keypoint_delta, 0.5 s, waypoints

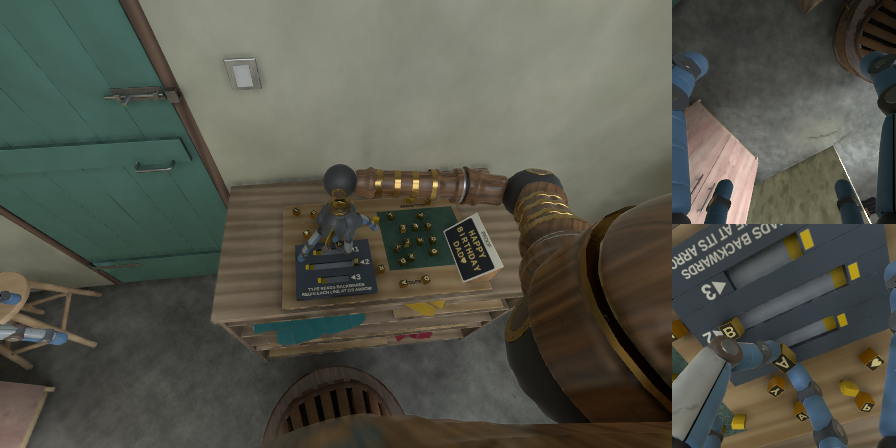R 11 766 459, 0 100 0, -43 0 90, 18, tips 0 -19 179, 129 0 170, 0 19 179, -129 0 170. L -624 547 91, 0 100 0, 96 0 28, 195, tips 0 110 179, 110 0 179, 0 -110 179, -110 0 179. Base. Head -16 55. Camera 847, 0 82 57, 100 0 0

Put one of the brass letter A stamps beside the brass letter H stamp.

R500517501486500509514500487t500505498i500500500m500494497r500500500 L500500500 B500500500 E501500
